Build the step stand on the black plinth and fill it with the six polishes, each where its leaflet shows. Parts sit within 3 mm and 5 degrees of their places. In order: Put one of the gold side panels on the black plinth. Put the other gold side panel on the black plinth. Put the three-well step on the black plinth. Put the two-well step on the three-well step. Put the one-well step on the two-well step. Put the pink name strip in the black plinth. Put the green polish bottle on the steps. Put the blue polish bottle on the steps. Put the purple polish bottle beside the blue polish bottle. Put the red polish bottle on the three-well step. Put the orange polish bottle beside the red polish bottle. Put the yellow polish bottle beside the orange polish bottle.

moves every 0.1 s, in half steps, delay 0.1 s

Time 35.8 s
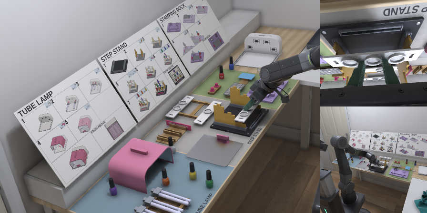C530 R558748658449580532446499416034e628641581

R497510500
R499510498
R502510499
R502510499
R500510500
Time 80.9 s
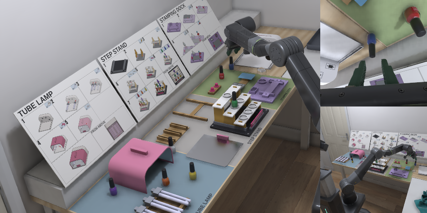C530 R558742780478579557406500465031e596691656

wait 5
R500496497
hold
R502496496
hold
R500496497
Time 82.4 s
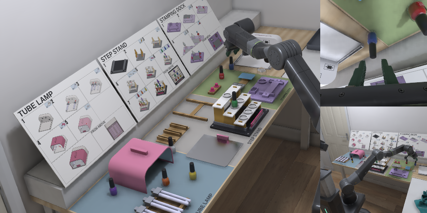C530 R558745782479579558406500465031e595696659

R497542510
R498530504
R502512499
hold
R500498497
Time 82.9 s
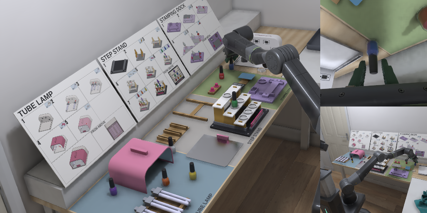C530 R557753784479578558406500465031e594699661

R500498497501500502468
hold
hold
hold
hold
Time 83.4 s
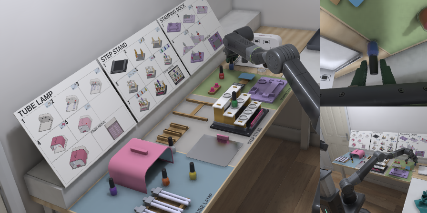C530 R557754784478578558406500465017e594699661

hold
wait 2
R500480497
R500460497
R500438493
R500426486
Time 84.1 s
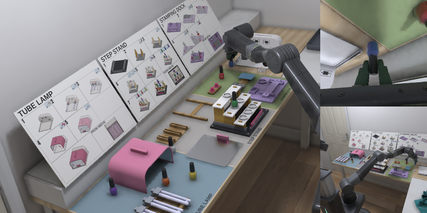C530 R557746784478578558406500465016e594698660

R498434460500498500500
R498454432
R496470409500496500500
R496478395
R496482392499498498500
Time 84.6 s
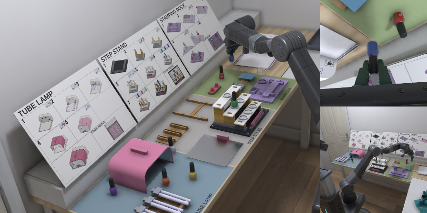C530 R556735765477578558407500463016e598675644

R496482392499498498500
R495484393
R494482391500496500500
R496482392
R496480392
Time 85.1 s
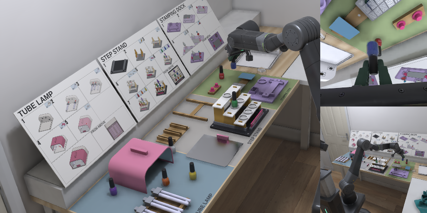C530 R554731736476578558408500461016e604657621

R495482393498498501500
R495482393499496498500
R496482392499496498500
R496482392
R496482392498498501500
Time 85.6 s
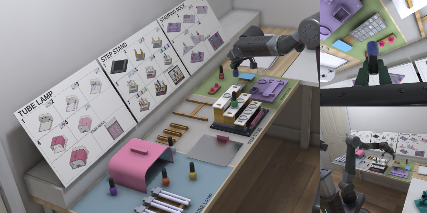C530 R553726707475578557409501459016e612647600

R495482393500496500500
R495482393500496500500
R494484396
R496486405498498501500
R498492418
